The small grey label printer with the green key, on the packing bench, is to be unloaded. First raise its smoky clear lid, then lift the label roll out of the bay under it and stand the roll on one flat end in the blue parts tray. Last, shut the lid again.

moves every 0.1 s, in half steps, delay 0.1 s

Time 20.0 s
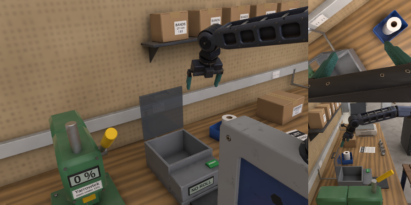C522 R541576477491589544598501518110e624516353

R382442455506460501500
R373462469504466499500
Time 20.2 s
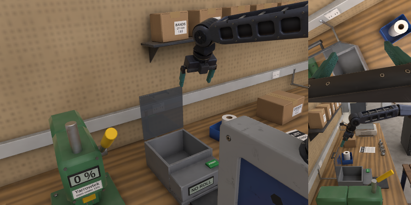C522 R534571474487589544596501527110e623516352

R368482486503472500500
R366500500503480500500
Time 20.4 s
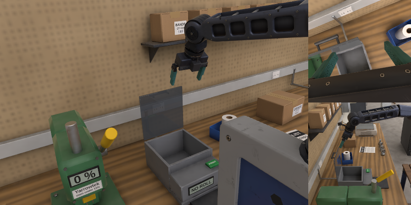C522 R524568471483588544593500536110e619517352

R373512509503484500500
R392516512503488500500
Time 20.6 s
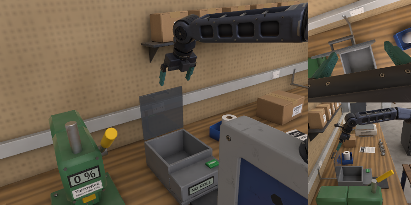C522 R510568471480588543590500543110e609525356

R418514511
R450508507
